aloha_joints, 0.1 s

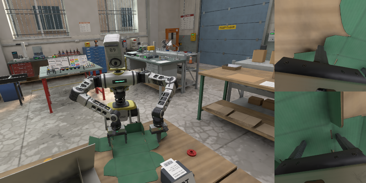R joints 93 18 -120 89 -86 61 -112, 447 -70 835, 0 0 -100, 2 -100 0, 100. L joints 92 33 -117 80 -84 66 -133, 507 204 847, 0 1 -100, 3 -100 -1, 0. Torso joints 421. Base. Camera 1390 -75 1541, -93 16 -34, 19 98 -5
[1.605, 0.581, -2.040, 1.396, -1.466, 1.145, -2.322, 0.00, 1.624, 0.318, -2.094, 1.551, -1.502, 1.065, -1.963, 0.91, 0.421, 0.000, 0.000, 0.000]

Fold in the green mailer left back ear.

[1.631, 0.569, -2.034, 1.400, -1.436, 1.159, -2.321, 0.00, 1.604, 0.310, -2.103, 1.533, -1.511, 1.049, -1.968, 0.91, 0.419, 0.000, 0.000, -0.001]
